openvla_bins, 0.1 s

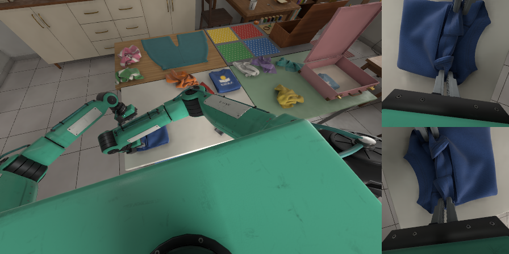R -268 99 696, 21 19 96, 92 -37 -13, 6. L -310 -21 760, 38 51 77, -88 45 14, 7. Base. Head -18 62. Camera 1499, 0 -47 -88

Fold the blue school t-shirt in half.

128 128 128 128 128 128 47 128 128 128 128 129 128 46 128 128 128 128 128
